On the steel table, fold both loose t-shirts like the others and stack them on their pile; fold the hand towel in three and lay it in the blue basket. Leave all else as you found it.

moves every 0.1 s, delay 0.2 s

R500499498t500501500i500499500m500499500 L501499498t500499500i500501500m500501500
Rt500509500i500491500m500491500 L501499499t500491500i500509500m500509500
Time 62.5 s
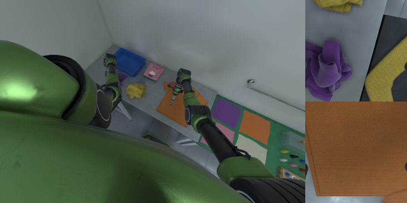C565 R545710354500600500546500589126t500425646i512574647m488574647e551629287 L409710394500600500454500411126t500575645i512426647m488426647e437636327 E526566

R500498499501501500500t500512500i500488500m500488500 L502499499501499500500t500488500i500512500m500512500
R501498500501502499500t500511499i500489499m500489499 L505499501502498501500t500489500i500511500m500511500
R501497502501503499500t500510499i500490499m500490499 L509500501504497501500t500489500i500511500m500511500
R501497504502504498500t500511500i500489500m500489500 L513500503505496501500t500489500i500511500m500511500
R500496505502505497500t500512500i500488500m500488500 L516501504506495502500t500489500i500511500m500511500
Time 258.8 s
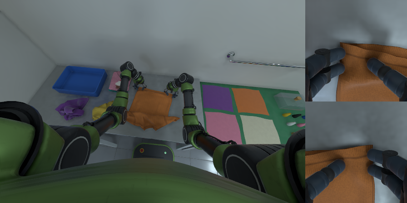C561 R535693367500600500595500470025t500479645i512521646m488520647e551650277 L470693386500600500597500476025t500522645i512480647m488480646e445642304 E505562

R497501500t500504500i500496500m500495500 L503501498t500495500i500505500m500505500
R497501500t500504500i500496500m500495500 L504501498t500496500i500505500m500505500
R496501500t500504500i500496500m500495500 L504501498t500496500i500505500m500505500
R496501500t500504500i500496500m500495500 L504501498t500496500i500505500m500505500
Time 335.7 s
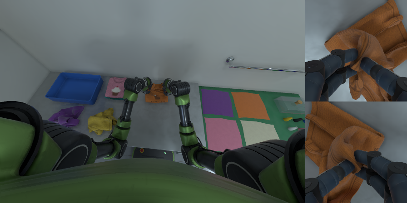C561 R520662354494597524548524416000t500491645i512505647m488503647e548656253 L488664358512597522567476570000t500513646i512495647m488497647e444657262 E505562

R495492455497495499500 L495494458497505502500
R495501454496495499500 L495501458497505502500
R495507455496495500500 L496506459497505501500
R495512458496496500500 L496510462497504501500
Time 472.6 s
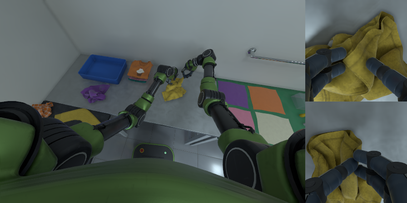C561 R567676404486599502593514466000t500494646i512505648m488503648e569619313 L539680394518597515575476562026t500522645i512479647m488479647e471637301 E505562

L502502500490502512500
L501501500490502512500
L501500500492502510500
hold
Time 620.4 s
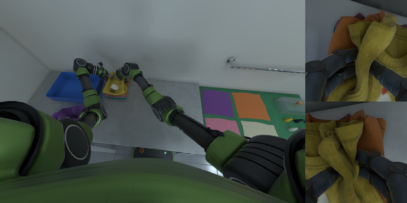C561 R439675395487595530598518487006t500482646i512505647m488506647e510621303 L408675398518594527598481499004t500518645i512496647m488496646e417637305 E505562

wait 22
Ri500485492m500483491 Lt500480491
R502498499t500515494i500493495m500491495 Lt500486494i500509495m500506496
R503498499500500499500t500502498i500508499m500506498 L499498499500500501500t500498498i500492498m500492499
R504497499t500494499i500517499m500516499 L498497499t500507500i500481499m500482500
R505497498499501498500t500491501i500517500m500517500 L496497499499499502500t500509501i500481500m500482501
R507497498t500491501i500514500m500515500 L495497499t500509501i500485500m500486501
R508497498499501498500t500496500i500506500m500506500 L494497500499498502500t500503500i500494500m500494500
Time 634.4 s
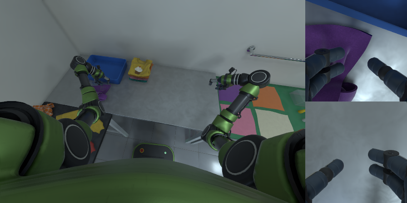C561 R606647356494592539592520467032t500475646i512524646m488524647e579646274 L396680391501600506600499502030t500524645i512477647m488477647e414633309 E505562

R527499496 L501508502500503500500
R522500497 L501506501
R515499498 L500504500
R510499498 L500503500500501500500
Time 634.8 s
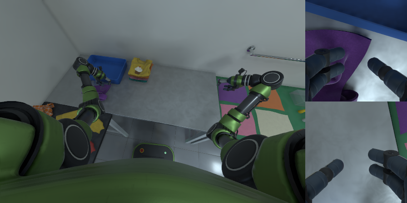C561 R616647355494592539592521466032t500475646i512524646m488524647e584644274 L397683392502600506600499498030t500524645i512477647m488477647e414633310 E505562

L500501499
hold
hold
hold
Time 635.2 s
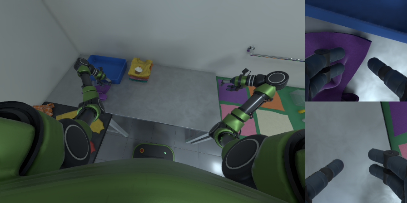C561 R620647354494592539592521466032t500475646i512524646m488524647e586643275 L397685392502600506600499496030t500524645i512477647m488477647e414632311 E505562

hold
R499500499
L499500499
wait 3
L500501499500500501500
L500504500
L501509500499499501500
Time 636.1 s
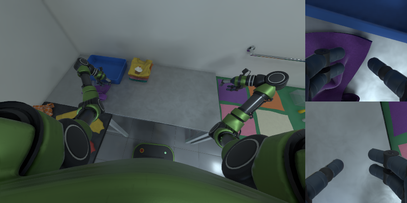C561 R620647355494592539592521466032t500475646i512524646m488524647e586643275 L397685392502600506600499496030t500524645i512477647m488477647e414632311 E505562

L502513501
L502516501499499501500
L501516501
L501514500500499501500
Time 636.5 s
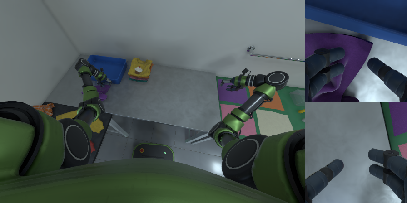C561 R620647355494592539592521466032t500475646i512524646m488524647e586643275 L397688392501600505600500497030t500524645i512477647m488477647e414632311 E505562

L500510500500499501500
hold
hold
hold
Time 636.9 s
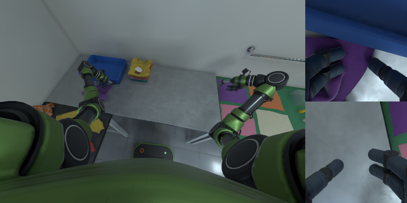C561 R620647355494592539592521466032t500475646i512524646m488524647e586643275 L397693393499600504600501498030t500524645i512477647m488477647e415632312 E505562

Lt500496500i500504500m500503500
L498501499t500495500i500505500m500504500
L497501499t500495500i500505500m500504500
L496501499t500495500i500505500m500504500
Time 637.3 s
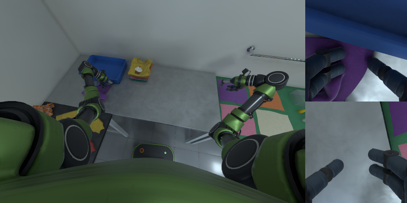C561 R620647355494592539592521466032t500475646i512524646m488524647e586643275 L397693393499600504600501498024t500521645i512480647m488480646e414631312 E505562

L496501498t500495500i500505500m500504500
L496501498t500495500i500505500
L496501498t500495500i500505500m500503501
Lt500495500i500504500m500503501
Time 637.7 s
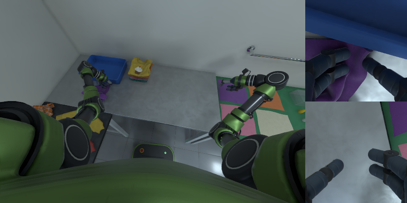C561 R620647355494592539592521466032t500475646i512524646m488524647e586643275 L396693393499600504600501498013t500515645i512486646m488485646e414631312 E505562

L498500499t500495500i500504500m500503501
Lt500495500i500504500m500504500
Lt500495500i500505500m500504500
L500501498t500494499i500505500m500505500
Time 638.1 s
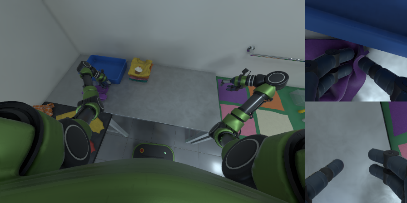C561 R620647355494592539592521466032t500475646i512524646m488524647e586643275 L395693393499600504600501498005t500511646i512489647m488488646e413630313 E505562

Lt500498499i500506500m500505500
Li500507499m500506500
Li500508499m500507500
Li500508499m500507499
Lt500496498i500504498m500503498
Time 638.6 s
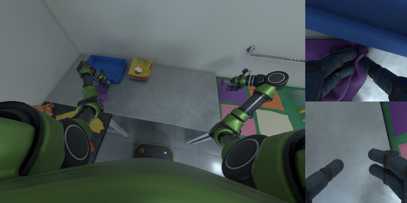C561 R620647355494592539592521466032t500475646i512524646m488524647e586643275 L395693394499600504600501498002t500512647i512493648m488491648e413630313 E505562

Lt500488495i500509495m500507496
Lt500482492i500513493m500512494
L500500498t500478490i500516492m500515493
L500498497501499499500t500479490
L500496497502498499500
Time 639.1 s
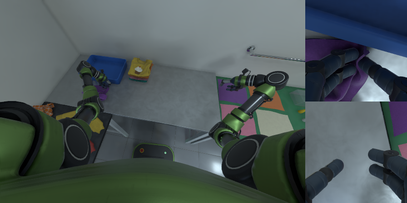C561 R620647355494592539592521466032t500475646i512524646m488524647e586643275 L395693393499600504600501498000t500511646i512495647m488494647e413630313 E505562

L501492496503498499500
L501489496504497499500
L501485496505497499500
L502483495506496499500
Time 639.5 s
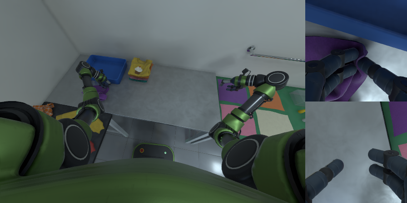C561 R620647354494592539592521466032t500475646i512524646m488524647e586643275 L395691393500600507600500500000t500510646i512495647m488494647e414632311 E505562

L502479494508495498500
L503477493509494498500
L503474492510494497500
L504471491510493497500
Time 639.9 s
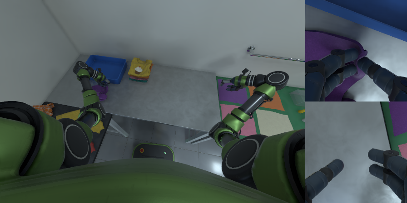C561 R620647355494592539592521466032t500475646i512524646m488524647e586643275 L396684391501599516600498506000t500510646i512495647m488494647e415638304 E505562

L505468490511494497500
L506464490512495496500
L507460489512496494500
L509457487512497493500
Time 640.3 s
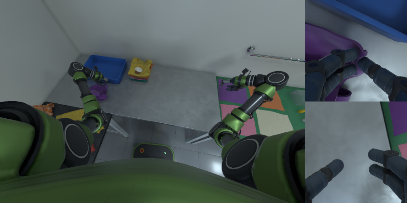C561 R620647355494592539592521466032t500475646i512524646m488524647e586643275 L397675389503596527599494512000t500510646i512495647m488494647e417642298 E505562

L511453485513498492500
L513449484514498491500
L516446483515497491500
L518444483516497490500
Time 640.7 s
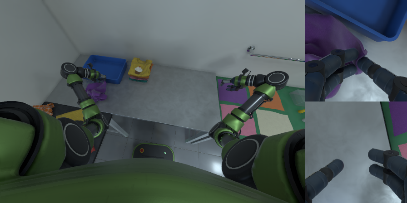C561 R620647355494592539592521466032t500475646i512524646m488524647e586643275 L401658385510590543597482514000t500510646i512495647m488494647e418646290 E505562

L520442484516498490500
L522442486515498490500
L523442489513500491500
L525443490509503491500
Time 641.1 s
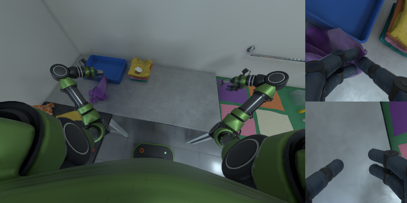C561 R620647355494592539592521466032t500475646i512524646m488524647e586643275 L408638380518579559594469513000t500510646i512495647m488494647e419649285 E505562

L527443492505506492500
L528443492503508493500
L530442492503509494500
L532443492503509493500
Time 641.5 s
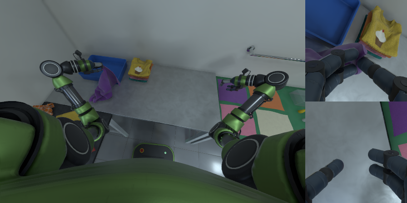C561 R620647355494592539592521466032t500475646i512524646m488524647e586643275 L417618377528572564591459505000t500510646i512495647m488495646e417647289 E505562

L535444492503508493500
L536445492502508493500
L538448493502508493500
L539450493503509493500
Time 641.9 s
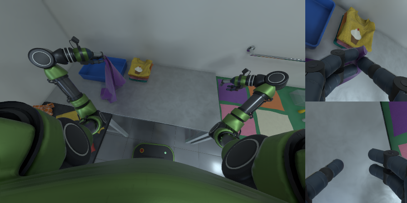C561 R620647355494592539592521466032t500475646i512524646m488524647e586643275 L427601375538568563588453497000t500510646i512495647m488495646e415643296 E505562

L541454494503508494500
L542456494502506496500
L545458495502505497500
L548458495501504498500
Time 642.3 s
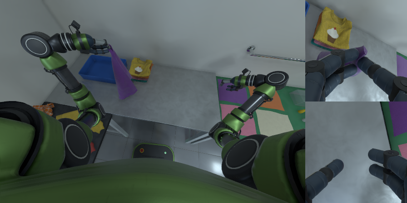C561 R620647355494592539592521466032t500475646i512524646m488524647e586643275 L441585372549563560584447487000t500510646i512495647m488495646e414637305 E505562

L551458496501503498500
L553458496501503499500
L555460497
L557462497501503499500
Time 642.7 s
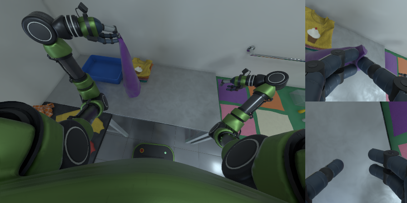C561 R620647355494592539592521466032t500475646i512524646m488524647e586643275 L458570371553562558582446483000t500510646i512495647m488495646e419629316 E505562

L559466498
L560471498501503499500
L560477498
L560483498501503499500
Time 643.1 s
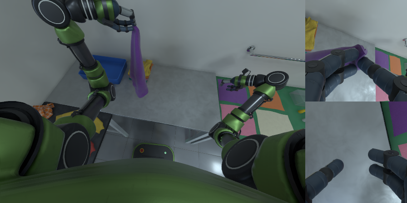C561 R620647355494592539592521466032t500475646i512524646m488524647e586643275 L480557370555561557581445480000t500510646i512495647m488495646e436617329 E505562

L558489498501501500500
L557494498500500501500
L554496497499498503500
L552498498499498504500
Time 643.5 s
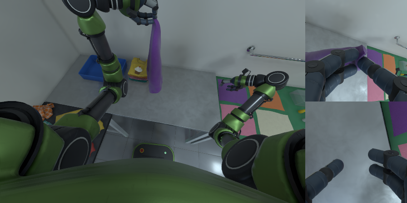C561 R620648354494592539592521466032t500475646i512524646m488524647e586643275 L501553370556561556581446479000t500510646i512495647m488495646e453613331 E505562

L549498498499498504500
L547499498499498504500
L543499498498498503500
L540499498498498503500
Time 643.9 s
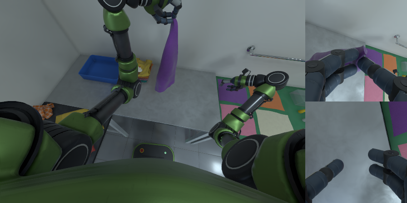C561 R620648355494592539592521466032t500475646i512524646m488524647e585643275 L518552369551565556584450482000t500510646i512495647m488495646e470610329 E505562

L537498499499498502500
L534498499499498502500
L530499499499498502500
L527499498500499502500
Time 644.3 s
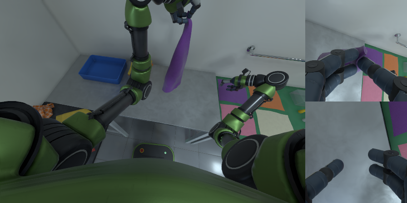C561 R620648355494592539592521466032t500475646i512524646m488524647e585643275 L532552369547568556587452485000t500510646i512495647m488495646e481607325 E505562

L523499498500499502500
L520499498
L516499499500499501500
L513499499
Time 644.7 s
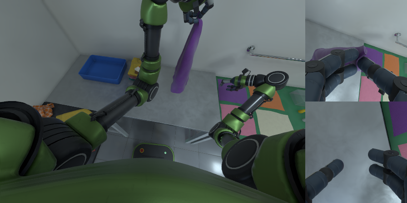C561 R620648355494592539592521466032t500475646i512524646m488524647e585643275 L540552369545570556588454486000t500510646i512495647m488495646e487605323 E505562

L509499499
L506499499500500500500
L503499498
hold
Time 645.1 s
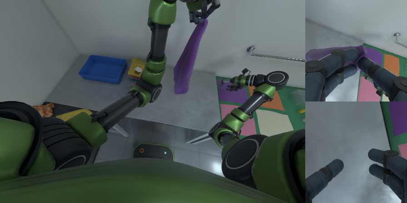C561 R620648355494592539592521466032t500475646i512524646m488524647e585643275 L545552369544570556588455487000t500510646i512495647m488495646e490604321 E505562

hold
hold
hold
hold
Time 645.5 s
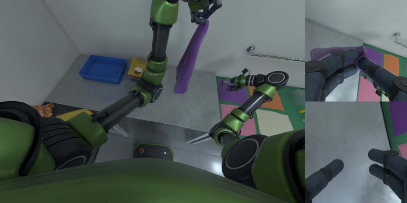C561 R620648355494592539592521466032t500475646i512524646m488524647e585643275 L546552369544570556588455487000t500510646i512495647m488495646e491604320 E505562

L498499499
L497499499
hold
hold
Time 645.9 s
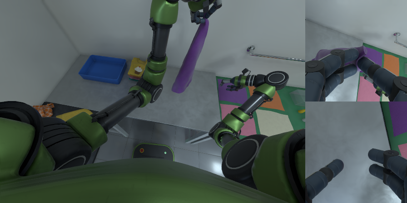C561 R620648355494592539592521466032t500475646i512524646m488524647e585643275 L546552369544570556588455487000t500510646i512495647m488495646e491604320 E505562

hold
hold
hold
hold
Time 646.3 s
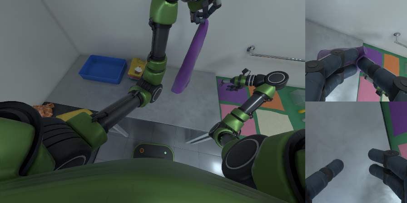C561 R620648355494592539592521466032t500475646i512524646m488524647e585643275 L545552369544570556588455487000t500510646i512495647m488495646e491604321 E505562

hold
hold
hold
hold
